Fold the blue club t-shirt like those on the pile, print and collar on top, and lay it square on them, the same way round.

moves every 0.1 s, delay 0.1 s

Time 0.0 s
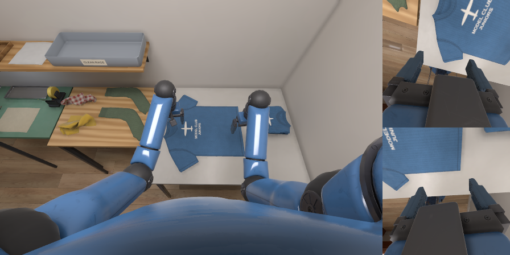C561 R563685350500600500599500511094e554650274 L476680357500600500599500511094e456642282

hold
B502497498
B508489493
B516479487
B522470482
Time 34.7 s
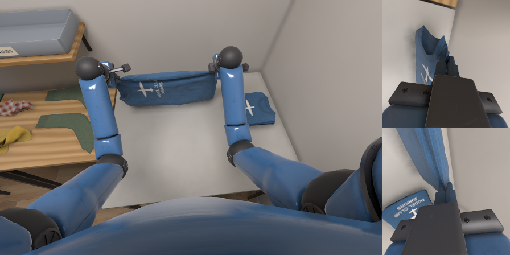C561 R527642401492579560490439579004e543638301 L417641388493580560491439579007e435638289

R502515484 L502514484
R502516483502500500500 L502515483502500500500
R503516482502500500500 L502517482
R503518481502500500500 L502518481502500501500
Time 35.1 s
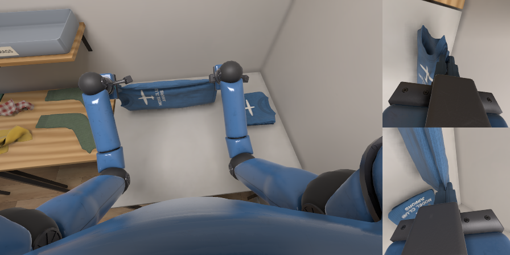C561 R528648394493578562491437577004e545643292 L418648381493578562490437577007e437643279

R503519480502500500500 L502519480502500501500
R503520478503500500500 L503520478502500500500
R503521477503500500500 L503521477502500500500
R503522477503500500500 L502523476503500500500
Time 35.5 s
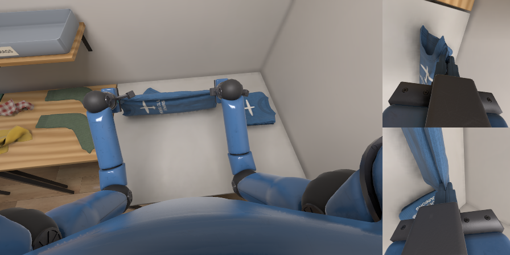C561 R529657385493576565491435575004e547649279 L419657372492576564491435576007e439649267

R503523476503500500500 L502524476503500501500
R503525474503500501500 L503524475503500501500
R503526473503500501500 L503525473
R503527472503500500500 L503527471502500500500
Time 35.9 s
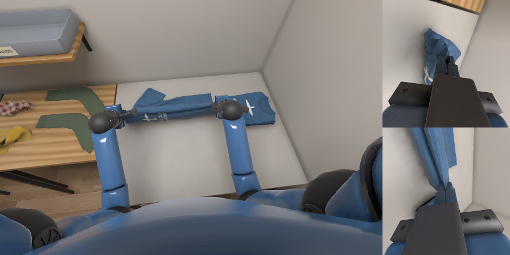C561 R530668374492573568491432573004e550652263 L421668361492573568491432573007e443652251

R504527471503500500500 L503528471503500500500
R504529470503500500500 L503529470504500501500
R504529470503500500500 L503528470503499501500
R504523474504500500500 L503523474503499500500
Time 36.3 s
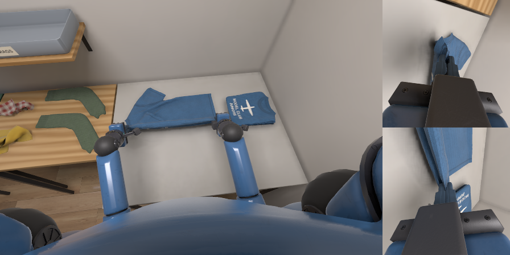C561 R532681361492570571491429570004e554652245 L422680348492570571492429570007e447652232

R503516480504500501500 L502516480503500500500
R502512484503500501500 L502512484503500501500
R502510486502500500500 L501510486503500501500
R502508488502500500500 L501509488502500500500
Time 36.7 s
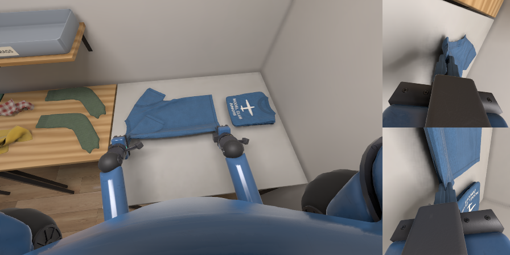C561 R533688352491567574492425566004e557650232 L423688339491567574492425566007e451650220

R501507489502500500500 L501508489502500500500
R501506491502501500500 L501506491
R501505493502501500500 L501504493501500500500
R501503496 L500503496
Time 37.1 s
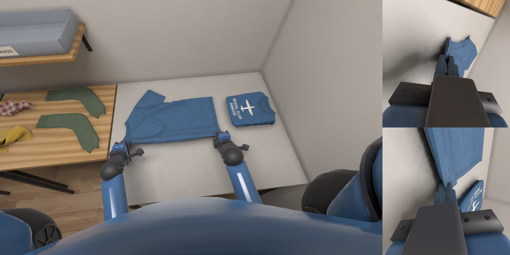C561 R533691348491565576492424564004e559648227 L424691335491565576492424564007e453648215

hold
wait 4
R500500500500500500518 L500499500500500500515
hold
hold
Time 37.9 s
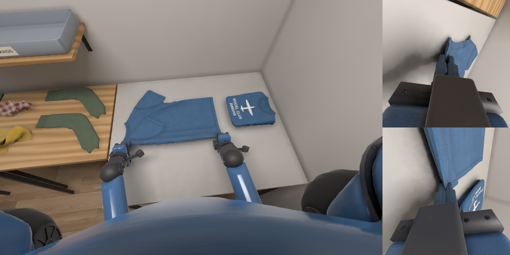C561 R534691347491564576492424564004e559648226 L424691334491565576492424564007e454648214

hold
hold
hold
R500499497 L500500497
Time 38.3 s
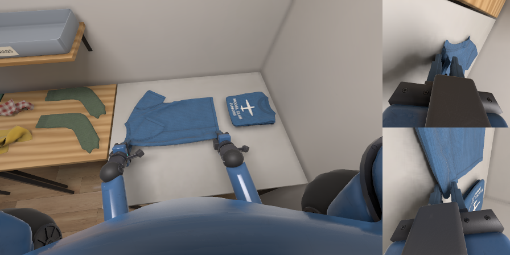C561 R534691347491564576492423564022e559648226 L424691334491565576492424564022e454648214

R501499493 L501500492
R502499489 L502499489
R502499488 L502499488
R501499488 L501499488
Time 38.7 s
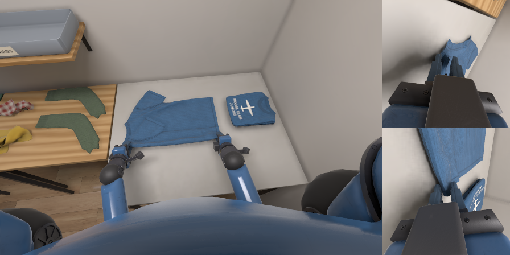C561 R534691344491564576492423564022e560647223 L424691331491565576492424564022e455647211

R501498488 L501498488
R502497487500500500503 L501497487500500500503
R502497487500500500503 L502497487
R501491490498500500507 L501491490498500500508
